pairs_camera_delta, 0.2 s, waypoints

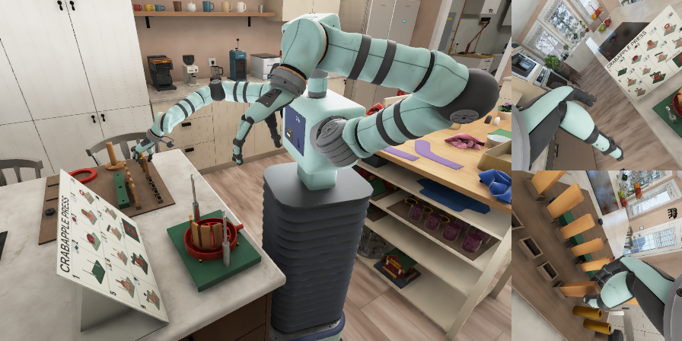R -476 -42 1185, -18 67 72, -86 24 -44, 20, tips 13 23 105, 18 56 106, 3 56 106. L 6 -39 520, -1 87 49, 78 -31 55, 81, tips 13 10 103, 18 -89 104, 3 -90 105. Base. Camera 644, 1 -87 -49

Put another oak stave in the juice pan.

R: position x=+0 y=+0 z=+0 grip=-20 thumb thumb_x=+1 thumb_y=+12 thumb_z=-1 index index_x=+1 index_y=-5 index_z=+0 middle middle_x=+0 middle_y=-8 middle_z=-1 | L: position x=+0 y=+0 z=+0 | base forward=+0 left=+0 turn_left=+0.0
